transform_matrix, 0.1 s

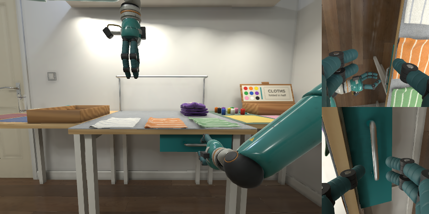R 649 -176 715, 97 1 -24, -24 2 -97, 29, tips 0 -23 145, 12 22 146, -12 23 146. L 571 88 1006, 18 0 -98, 98 1 18, 48, tips 0 33 145, 12 -32 147, -12 -32 147. Base. Head 0 5. Camera 182 0 927, 100 0 -9, 0 -100 0
right matrix: 0.002 -0.238 0.971 0.649 -1.000 0.018 0.007 -0.176 -0.019 -0.971 -0.238 0.715; gripper: 0.029; thumb: 0.000 -0.023 0.145; index: 0.012 0.022 0.146; middle: -0.012 0.023 0.146
left matrix: -0.010 0.983 0.182 0.571 1.000 0.010 0.001 0.088 -0.001 0.182 -0.983 1.006; gripper: 0.048; thumb: 0.000 0.033 0.145; index: 0.012 -0.032 0.147; middle: -0.012 -0.032 0.147
base: 0.000 0.000 0.000
head: 0.000 0.086

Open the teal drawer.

right matrix: 0.004 -0.164 0.986 0.661 -1.000 0.022 0.008 -0.176 -0.023 -0.986 -0.164 0.708; gripper: 0.023; thumb: 0.000 -0.018 0.144; index: 0.012 0.019 0.146; middle: -0.012 0.019 0.146
left matrix: -0.010 0.983 0.182 0.571 1.000 0.010 0.001 0.089 -0.001 0.182 -0.983 1.006
head: 0.002 0.087
